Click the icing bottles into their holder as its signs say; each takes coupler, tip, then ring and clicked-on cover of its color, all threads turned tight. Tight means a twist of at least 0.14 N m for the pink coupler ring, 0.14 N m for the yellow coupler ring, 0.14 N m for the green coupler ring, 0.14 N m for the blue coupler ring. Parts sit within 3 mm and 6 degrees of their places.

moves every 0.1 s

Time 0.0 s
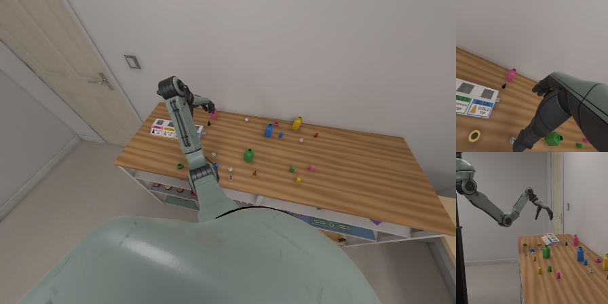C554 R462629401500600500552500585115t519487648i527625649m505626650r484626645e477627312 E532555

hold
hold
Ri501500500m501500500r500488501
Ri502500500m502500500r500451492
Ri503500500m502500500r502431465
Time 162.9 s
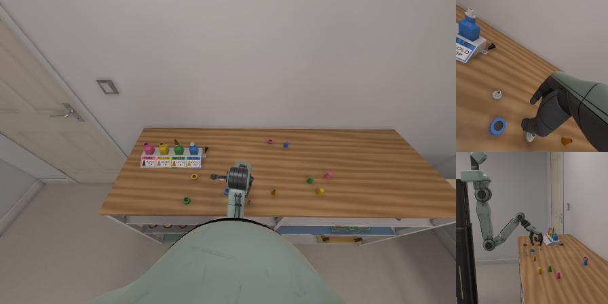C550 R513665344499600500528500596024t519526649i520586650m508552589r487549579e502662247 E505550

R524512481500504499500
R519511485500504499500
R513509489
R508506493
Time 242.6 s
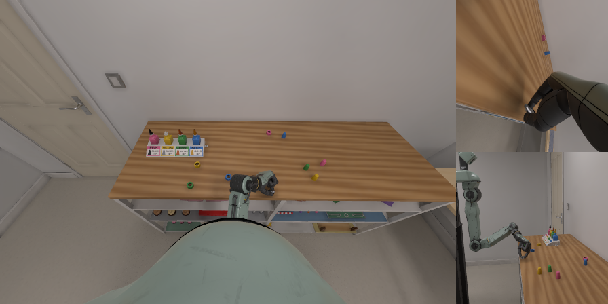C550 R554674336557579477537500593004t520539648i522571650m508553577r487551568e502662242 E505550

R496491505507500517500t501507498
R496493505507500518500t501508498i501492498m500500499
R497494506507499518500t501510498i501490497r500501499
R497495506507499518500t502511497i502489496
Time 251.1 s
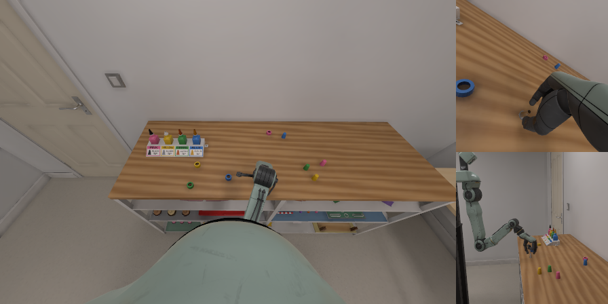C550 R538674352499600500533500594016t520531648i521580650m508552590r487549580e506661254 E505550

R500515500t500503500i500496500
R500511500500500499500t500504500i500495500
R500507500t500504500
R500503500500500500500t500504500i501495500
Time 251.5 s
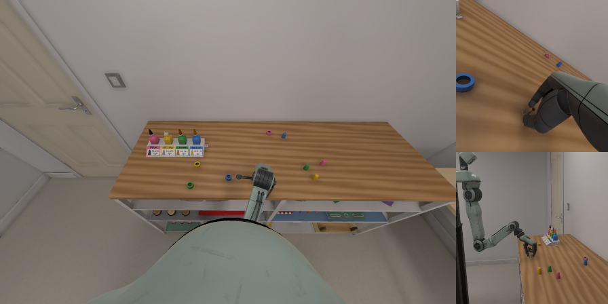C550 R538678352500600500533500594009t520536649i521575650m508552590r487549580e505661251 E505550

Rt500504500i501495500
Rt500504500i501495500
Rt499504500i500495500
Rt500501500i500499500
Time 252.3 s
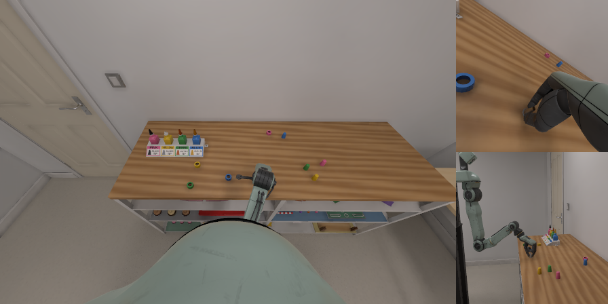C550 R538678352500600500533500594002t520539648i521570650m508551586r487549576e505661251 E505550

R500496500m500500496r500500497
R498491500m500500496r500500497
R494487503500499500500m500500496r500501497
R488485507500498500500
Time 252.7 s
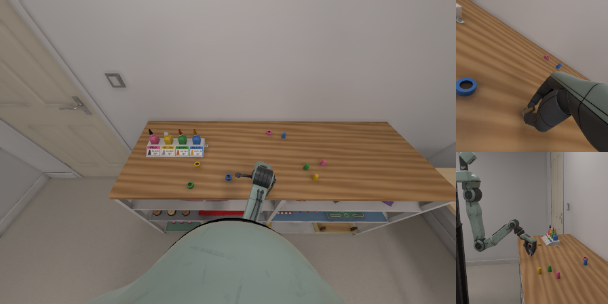C550 R537674353500600500532500595002t519539648i521570650m508552581r487550572e506661253 E505550

R479485512500497500500m500500496r500501497
R470486515500496500500
R462486519500495500500m500501497r500501497
R458485522500495500500
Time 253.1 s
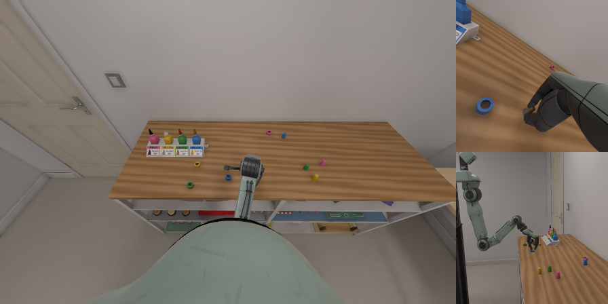C550 R522668360501600500526500597002t519539648i521570650m508553577r487551569e505660259 E505550

R455486523500494501500
R455487523500494501500m500501499r500501499
R455487523500494501500
R455486523500494501500
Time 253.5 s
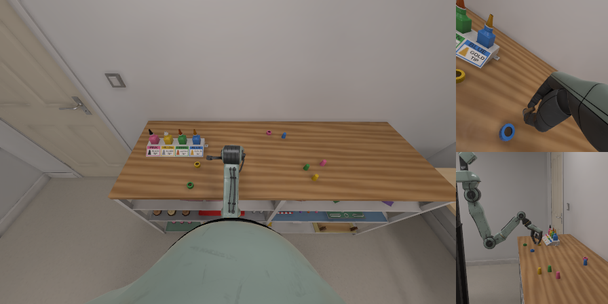C550 R502662370500600500517500598003t519539648i521570650m508554576r487552567e502658270 E505550

R455486523500494501500
R456487523500494500500
R456487523500494500500
R455487523501494501500
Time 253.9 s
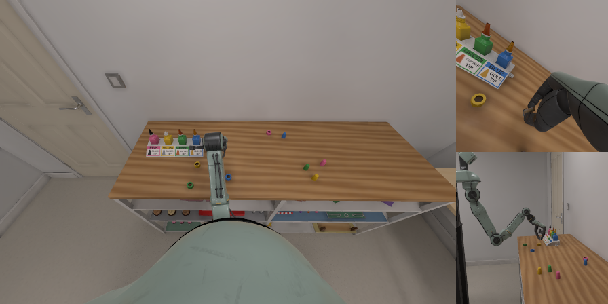C550 R482656380501600499509501600003t519540648i521570650m508554576r487552567e496654283 E505550

R455487523501494501500
R455487523500494501500
R456488523500494501500
R456488523501494500500
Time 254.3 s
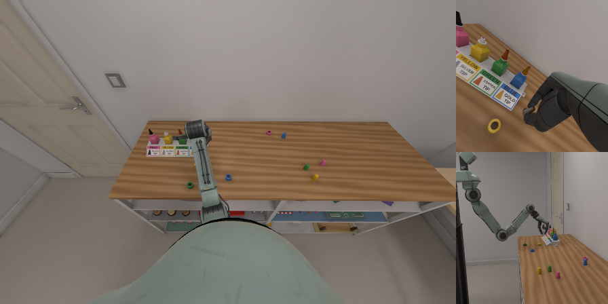C550 R462651390500600499499501600003t519540648i521570650m508554576r487552567e487647294 E505550

R456488523501494500500
R455488523501494501500
R455489523501494501500
R456490523501494501500
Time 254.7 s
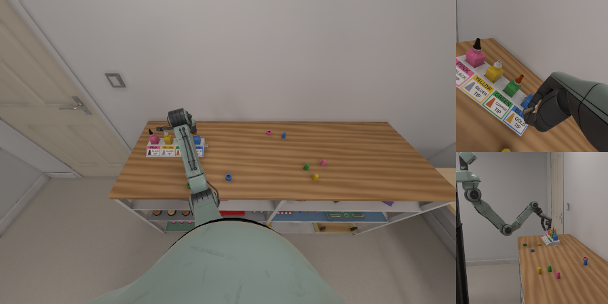C550 R441646400501600499490501600003t519540648i521570650m508554576r487552567e477638304 E505550

R456491523501494501500
R456492523501494501500
R456493523501494501500
R456495523501495500500
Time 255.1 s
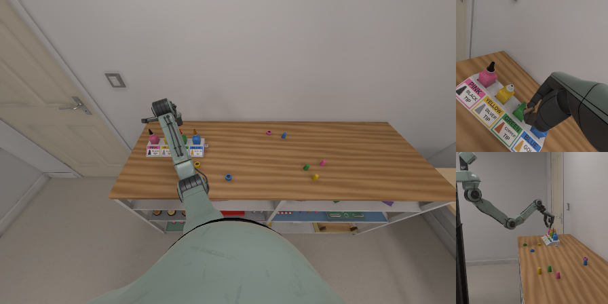C550 R421642410500600499481501598003t519540648i521570650m508554576r487552567e467626312 E505550

R458497523501495500500
R461499521501495501500
R469503516501496501500
R478505512501497501500
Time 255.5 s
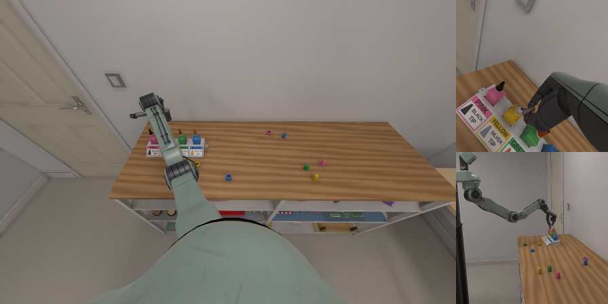C550 R405643417501600499475502597003t519540648i521570650m508554576r487552567e459613319 E505550

R487506508
R494506505501499501500
hold
hold
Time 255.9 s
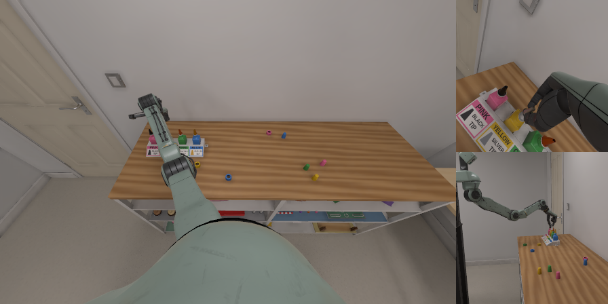C550 R403644419500600499473501596003t519540648i521570650m508554576r487552567e457609320 E505550

hold
hold
hold
R502502501
R503504501
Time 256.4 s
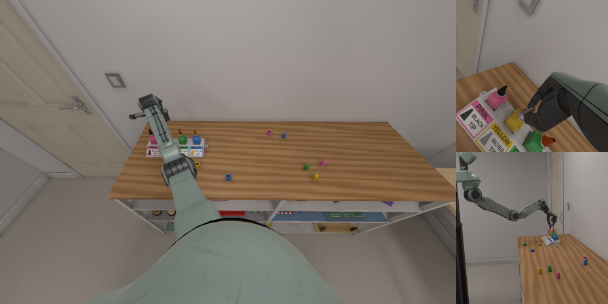C550 R403645419500600500473501596003t519540648i521570650m508554576r487552567e457610320 E505550

R502506501
R500506500
R500506500501500500500
R500506500t502509498
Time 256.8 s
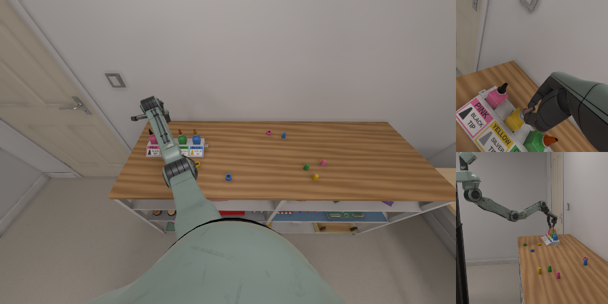C550 R403648419500600500473500596003t519540648i521570650m508554576r487552567e458611319 E505550

R500506500
R500506500
R500506500
R500505500
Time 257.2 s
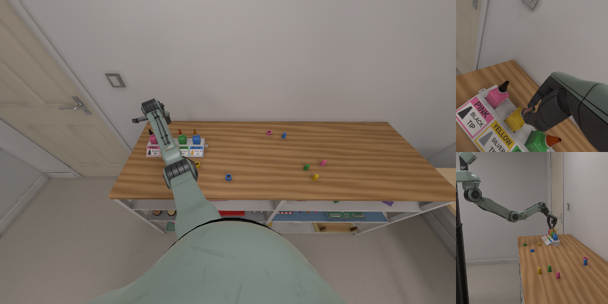C550 R403650420500600500473500596003t520540648i521570650m508554576r487552567e458612319 E505550

R500503499
hold
hold
hold
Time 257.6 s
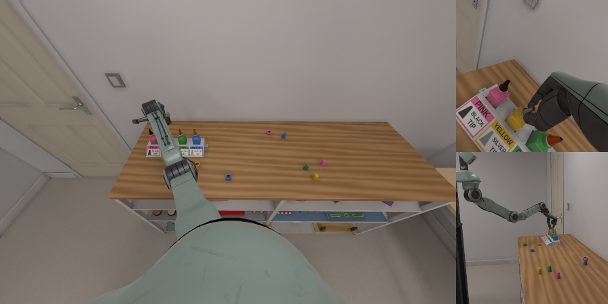C550 R403651419500600500473500596003t520539648i521570650m508554576r487552567e458612319 E505550

Rt501504499i501496499
R500500500t500501500i500500501
Rt500499500i500501500
hold
Rt500499500i500501499
Rt500499500
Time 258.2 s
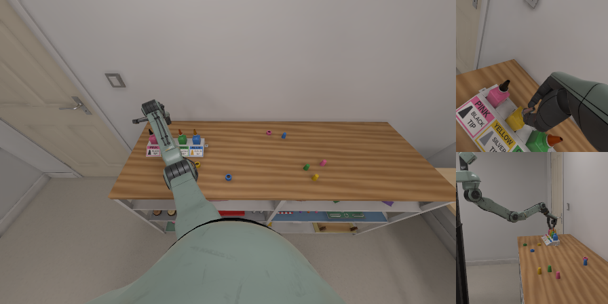C550 R403651419500600500473500596006t520538649i521572650m508554576r487552567e458612319 E505550

Rt500495500i499505500m500500501r500500501
R501499500t500491500i499510500m500500502r500498505
R501494500t500489500i498512500m500499508r500499506
R500487500t500489500i499512500m500499505r500499506
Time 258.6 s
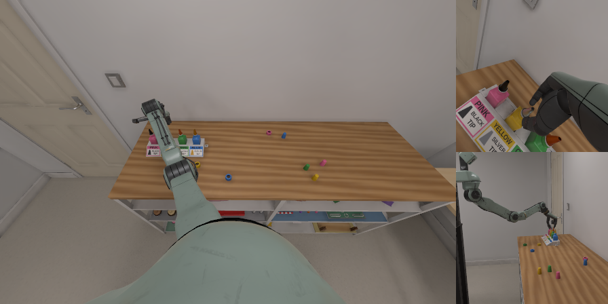C550 R403649419500600500473500596021t520527649i520583650m508553582r487551573e458612319 E505550

R500481501t500489500i499511500m500497506r500499506
R502480500t500490500i500511500m500498505r500498505
R510483500500501500500i500507500m499501506r500499504
R518486501500502500500t500498500r500499502
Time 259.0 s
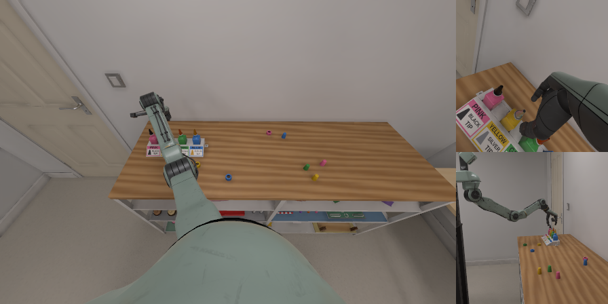C550 R406641420500600501474499597038t520517649i520595650m508552588r487549579e458611320 E505550

R528491502499503500500
R538494502499504500500m500500501
R545497502500504500500
R549499502500505500500
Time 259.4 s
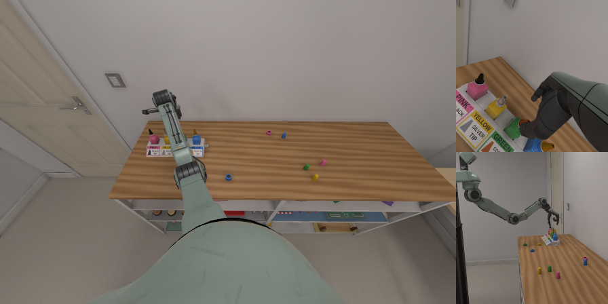C550 R423639421500600501480499598038t520517649i520595650m508552590r487548579e465616320 E505550

R551502502499506500500
R551503502499505500500
R550504503500505500500
R550506503500506499500
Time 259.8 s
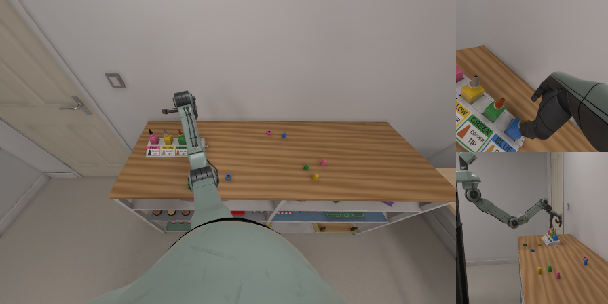C550 R446640422499600501488499599038t520517649i520595650m508552590r487548579e476622319 E505550

R550507502500505499500
R550508502499505500500
R550510502499506500500
R551511502500506499500
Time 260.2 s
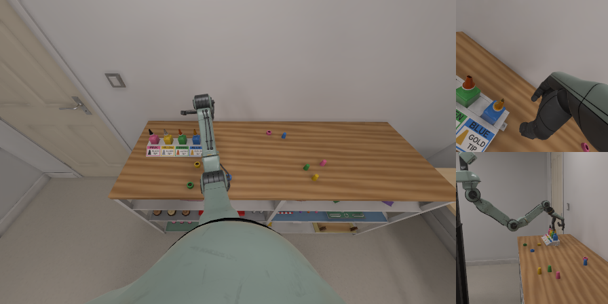C550 R468644423499600500497500600038t520517649i520595650m508552590r487548579e487627319 E505550

R551512502500505499500
R550512502500505500500
R550513503500505500500
R550513503500505500500
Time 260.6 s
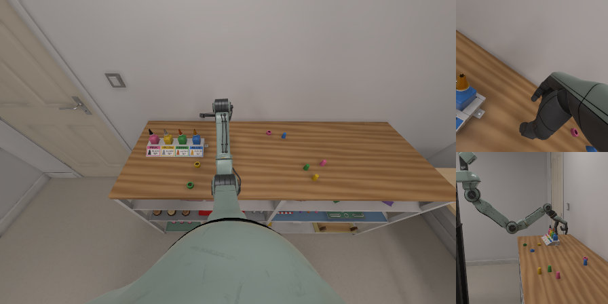C550 R491650425499600500504500600038t520517649i520595650m508552590r487548579e497630317 E505550

R550514502500506499500
R550514502500506499500
R551514502500505500500
R551514502500505500500
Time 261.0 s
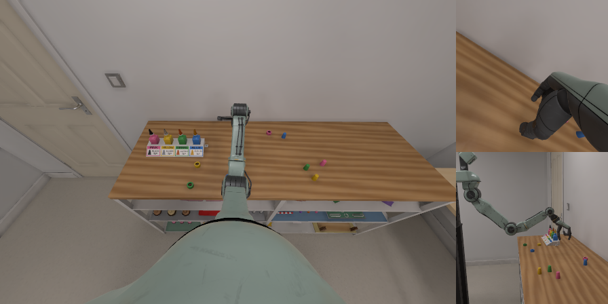C550 R513656426499600500513500599038t520517649i520595650m508552590r487548579e507631316 E505550

R550514502500506500500
R550513502501506499500
R550513502501506499500
R550514502500505500500
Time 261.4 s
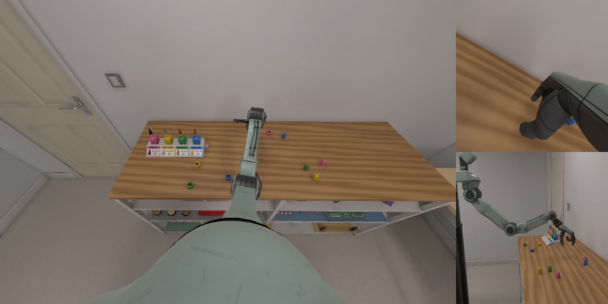C550 R536662427499600500521500598038t520517649i520595650m508552590r487548579e516630316 E505550

R551514502500505500500
R551513502501506499500
R549512502501506499500
R545512502500505499500
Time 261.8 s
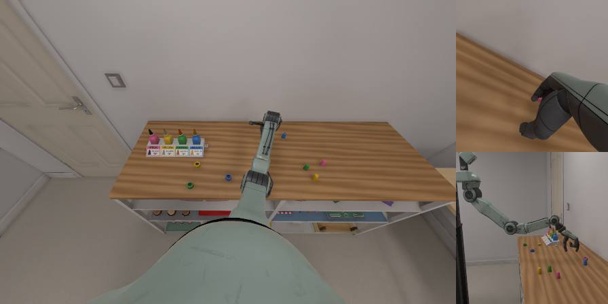C550 R558669428499600500529501596038t520517649i520595650m508552590r487548579e526625317 E505550

R538510502500504499500
R529509501501503499500
R518508501501502500500
R509505501
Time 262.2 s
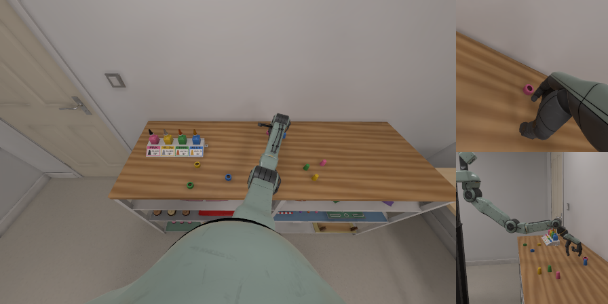C550 R569673429499600500533501594038t520517649i520595650m508552590r487548579e532621319 E505550

R503502501
R500501500
hold
hold
hold
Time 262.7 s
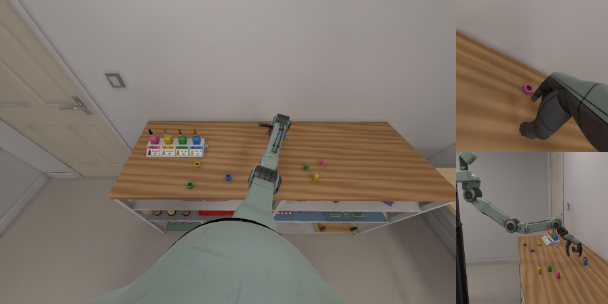C550 R569673429499600500533500594038t520517649i520595650m508552590r487548579e532620319 E505550

B503500500
B512500500
B526500500
B537500500
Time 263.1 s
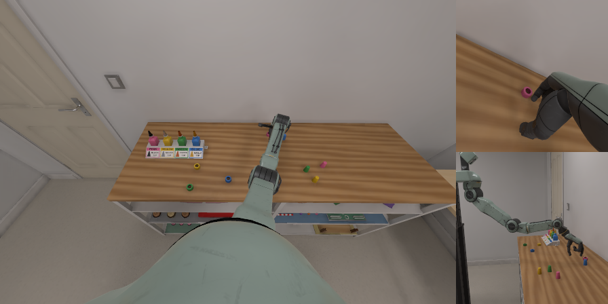C550 R569672430500600501533499594038t520517649i520595650m508552590r487548579e532621321 E505550

B541500500
B536500500
B523500500
hold
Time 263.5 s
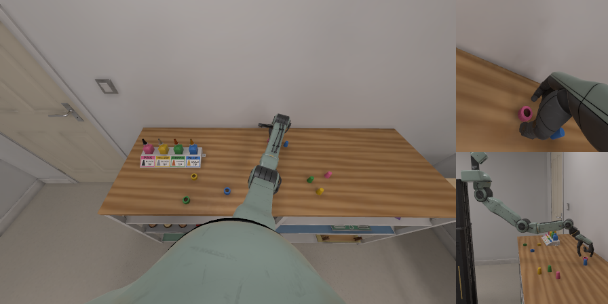C550 R569674428499600499533501594038t520517649i520595650m508552590r487548579e532620317 E505550

hold
hold
hold
hold
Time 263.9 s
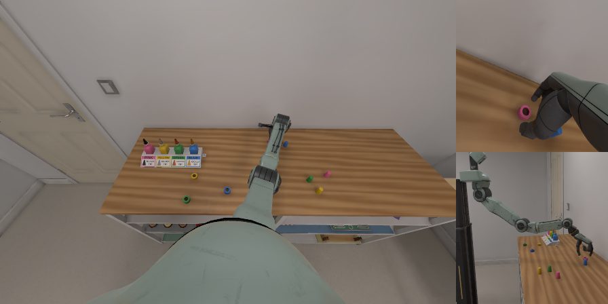C550 R569673429500600500533500594038t520517649i520595650m508552590r487548579e532620320 E505550

hold
hold
hold
hold
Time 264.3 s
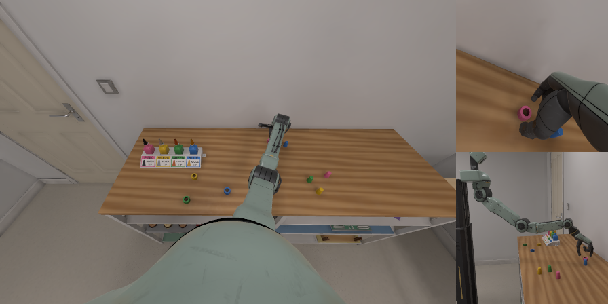C550 R569673429500600500533500594038t520517649i520595650m508552590r487548579e532620320 E505550

hold
R500503501t500502500i500498500
R501506501t500506500i500494500
R502511501t500509500i500491500
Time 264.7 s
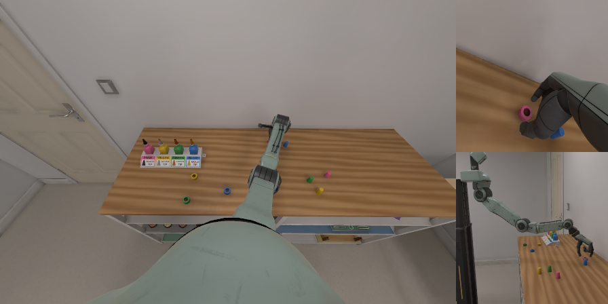C550 R570674429499600500533500594034t520519649i520593650m508552590r487548579e533620319 E505550

R502515501t499511500i500490500
R501513501t500510500i501489500
R500508501t500510500i501489500
R500503500t500510500i501490500
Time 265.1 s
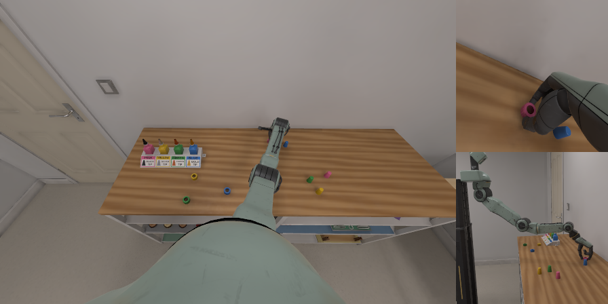C550 R570679430499600500533500594017t519531649i520581650m508552590r487548579e533619320 E505550

Rt500500499i500498499
Rt501504498i501494498m500500498r500500498
Rt501508497i501491497m500500496r500500496
Rt501509498
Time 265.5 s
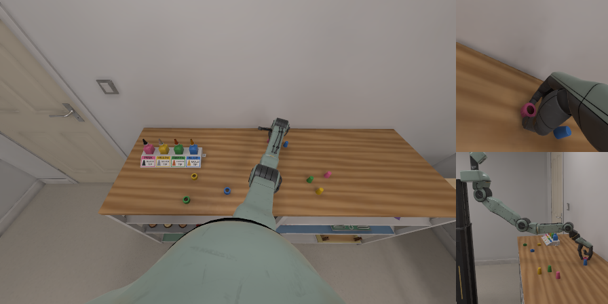C550 R570680430499600500533500594017t519530648i521580650m508552588r487548577e533619320 E505550

Rt501510498i501491498m500500496r500500496
Rm500500496r500500497
Rm500500496r500500497
Rm500500496r500501497
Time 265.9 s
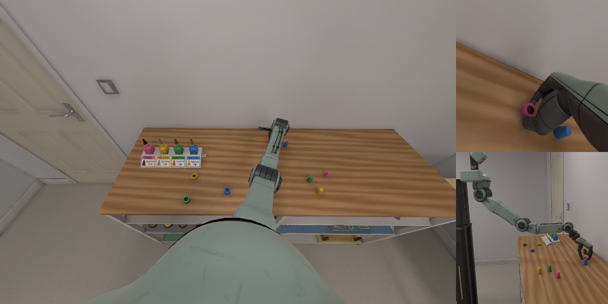C550 R570680430500600500533500594016t519531648i520580650m508553582r487548573e533619320 E505550

R500497500
R498492500m500500496r500501497
R494488500500499500500
R487486498500497500500m500501497r500501498
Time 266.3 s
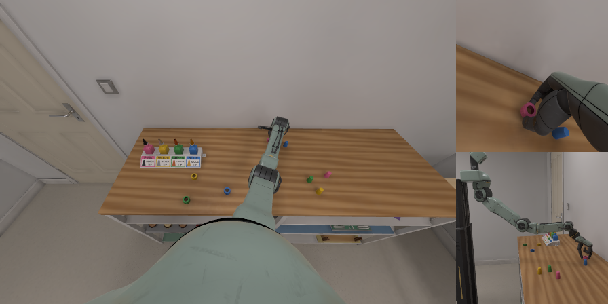C550 R569677430499600500532500595016t519531648i520580650m508553578r487550569e532620319 E505550

R478485496500494500500
R471485495500492500500m500501499r500502499
R462486495500490500500
R455486494499488500500
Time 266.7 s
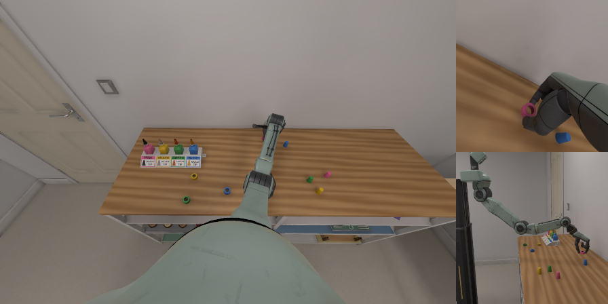C550 R556670428500600501521499598017t519531648i520580650m508554576r487552568e527626316 E505550

R452486492499487500500
R450486493500487501500
R449487493500487501500
R450487492499487501500
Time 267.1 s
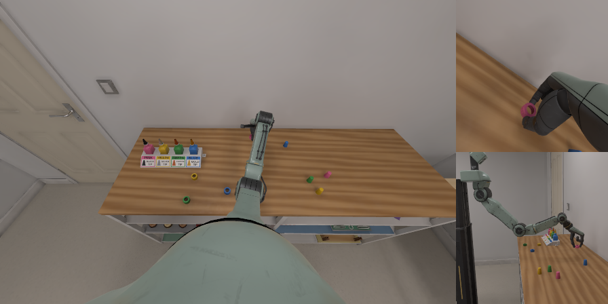C550 R535664424500600501502499600017t519531648i520580650m508554576r487552568e519632313 E505550

R450486493499486500500
R449487493499486500500
R449487493499487501500
R450486493500487501500
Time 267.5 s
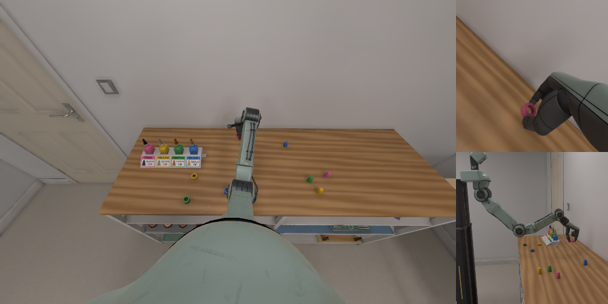C550 R513658420501600500481500598017t519531648i520580650m508554576r487552568e512634313 E505550

R450486493500486501500
R450487492499486501500
R450487493499487501500
R450488493500487500500
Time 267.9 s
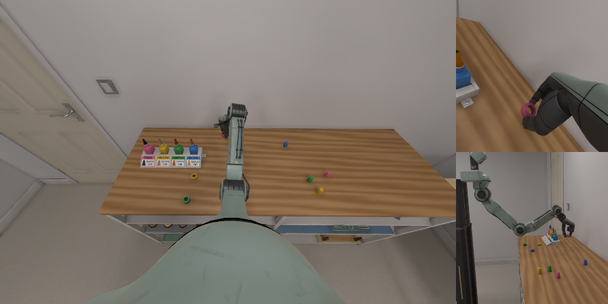C550 R490652417500600500462500592017t519531648i520580650m508554576r487552568e504633314 E505550

R450487493500487500500
R450487492499487501500
R450488493499487501500
R450489492500487501500
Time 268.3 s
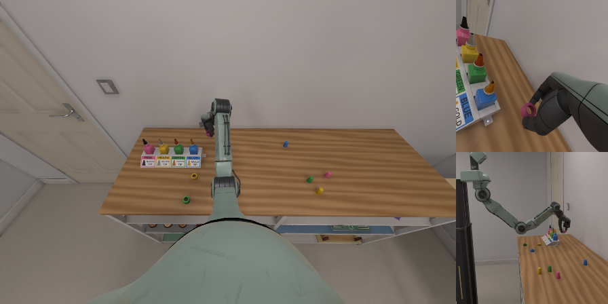C550 R468647413500600500444500583017t519531648i520580650m508554576r487552568e496631316 E505550

R451489493500487501500
R451489493500487500500
R450490492500487500500
R450491492500487501500
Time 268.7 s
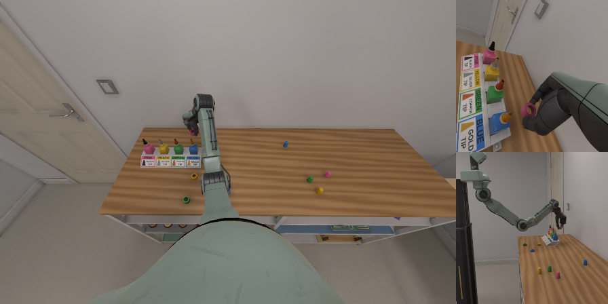C550 R449643410500600500430500572017t519531648i520580650m508554576r487552568e486627318 E505550

R450492493500487501500
R451492493500487501500
R451494492500487500500
R450494492500487500500
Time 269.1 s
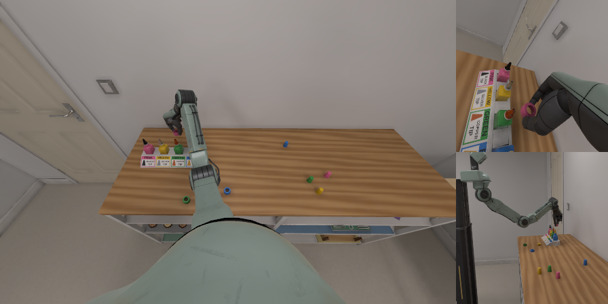C550 R424639406500600500416500554017t519531648i520580650m508554576r487552568e476620321 E505550

R450495492500487501500
R450496492500487501500
R450497493501487501500
R452498493501487501500
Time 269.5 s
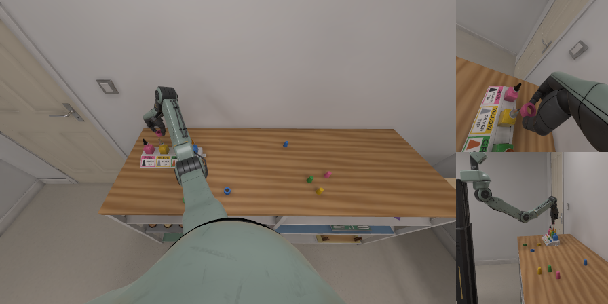C550 R401637402500600500407500536017t519531648i520580650m508554576r487552568e465611323 E505550

R455500493500488501500
R460501494500490501500
R469504495501492500500
R478506497501494500500
